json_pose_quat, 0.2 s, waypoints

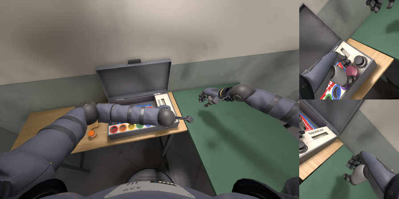R 512 -318 147, 0 0 -100, 93 36 0, 20, tips 15 29 124, 21 65 125, 4 64 125, -13 65 121, -28 66 109. L 439 -90 92, 0 1 -100, -99 12 0, 27, tips 16 -24 125, 24 -66 125, 6 -65 126, -10 -43 56, -22 -42 51. Base. Head 0 52. Camera 125 0 675, 62 0 -79, 0 -100 0
{"right": {"position": [0.512, -0.318, 0.147], "rotation": [0.001, 0.566, 0.824, 0.000], "gripper": 0.020, "thumb": [0.015, 0.029, 0.124], "index": [0.021, 0.065, 0.125], "middle": [0.004, 0.064, 0.125], "ring": [-0.013, 0.065, 0.121], "little": [-0.028, 0.066, 0.109]}, "left": {"position": [0.439, -0.090, 0.092], "rotation": [0.002, -0.663, 0.748, 0.002], "gripper": 0.027, "thumb": [0.016, -0.024, 0.125], "index": [0.024, -0.066, 0.125], "middle": [0.006, -0.065, 0.126], "ring": [-0.010, -0.043, 0.056], "little": [-0.022, -0.042, 0.051]}, "base": [0.000, 0.000, 0.000], "head": [0.000, 0.907]}

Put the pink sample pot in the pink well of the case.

{"right": {"position": [0.512, -0.318, 0.148], "rotation": [-0.001, 0.567, 0.824, -0.002], "gripper": 0.021, "middle": [0.004, 0.065, 0.125], "ring": [-0.013, 0.064, 0.122]}, "left": {"position": [0.439, -0.091, 0.093], "gripper": 0.026, "thumb": [0.016, -0.022, 0.125], "little": [-0.021, -0.041, 0.051]}, "head": [-0.003, 0.907]}
